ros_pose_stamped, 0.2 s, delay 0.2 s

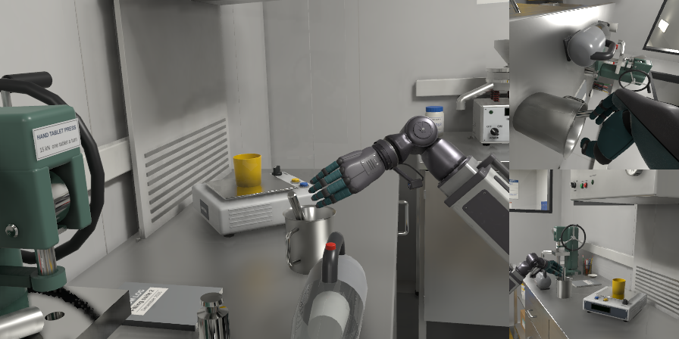R 412 -381 1002, 46 -72 -52, 85 53 1, 35, tips 15 22 122, 21 73 123, 4 73 123, -12 74 120, -27 74 107. Camera 1062 494 1315, -48 -85 -22, -86 50 -6
pose: {position: {x: 0.4123, y: -0.3810, z: 1.0023}, orientation: {x: 0.424, y: 0.761, z: -0.233, w: 0.433}}
gripper: {position: 0.0354}
thumb: {thumb_x: 0.0154, thumb_y: 0.0224, thumb_z: 0.1220}
index: {index_x: 0.0209, index_y: 0.0727, index_z: 0.1229}
middle: {middle_x: 0.0038, middle_y: 0.0727, middle_z: 0.1229}
ring: {ring_x: -0.0124, ring_y: 0.0737, ring_z: 0.1196}
little: {little_x: -0.0268, little_y: 0.0736, little_z: 0.1074}

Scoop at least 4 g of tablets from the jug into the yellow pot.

pose: {position: {x: 0.4505, y: -0.3543, z: 1.0018}, orientation: {x: 0.303, y: 0.780, z: -0.317, w: 0.447}}
thumb: {thumb_x: 0.0155, thumb_y: 0.0222, thumb_z: 0.1220}
ring: {ring_x: -0.0125, ring_y: 0.0737, ring_z: 0.1196}
little: {little_x: -0.0267, little_y: 0.0736, little_z: 0.1074}
